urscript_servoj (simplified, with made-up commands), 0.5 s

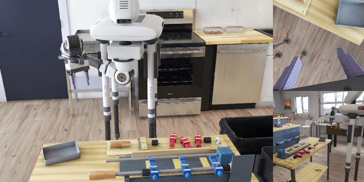R joints 97 108 -57 116 -55 100 -19, 557 -172 1125, 11 12 -99, 76 -65 1, 70. Torso joints 596. Base. Camera 1897 313 1670, -91 -13 -39, -14 99 -2
servoj([1.6948, 1.8922, -0.9939, 2.0166, -0.9568, 1.7523, -0.3370])
rq_move(93)
set_torso([0.596])
set_base([0.000, 0.000, 0.0000])

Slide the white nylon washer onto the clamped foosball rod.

servoj([1.5095, 1.8716, -0.9947, 2.2014, -0.9155, 1.6132, -0.1857])
rq_move(145)
set_torso([0.597])
